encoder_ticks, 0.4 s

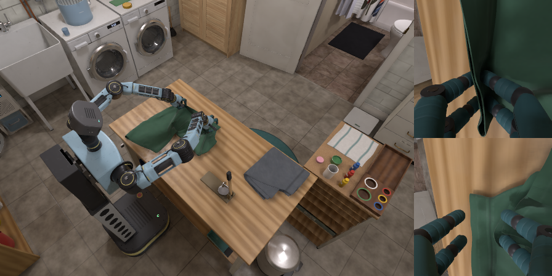R joints 100 17 -122 60 87 -45 -130, 713 -142 50, 55 1 -83, -83 -1 -55, 42, tips 18 -29 131, 19 29 131, -19 29 131, -19 -29 131. L joints 100 17 -124 62 -94 45 -126, 705 144 39, 55 1 -84, -84 -1 -55, 0, tips 20 3 132, 19 -12 132, -19 -7 132, -19 8 132. Torso joints 667. Base. Camera -21 -810 1334, 41 40 -82, 70 -71 1
3181,2243,665,2727,3037,1532,567,42,18,-29,131,19,29,131,-19,29,131,-19,-29,131,3188,2246,637,2758,975,2556,617,0,20,3,132,19,-12,132,-19,-7,132,-19,8,132,667,0,0,2048

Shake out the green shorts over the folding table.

3219,2259,696,2729,3070,1472,524,43,18,-30,131,19,30,131,-19,29,131,-19,-30,131,3188,2246,637,2759,974,2555,618,1,18,-23,114,19,27,105,-19,30,104,-19,-28,105,667,0,0,2048
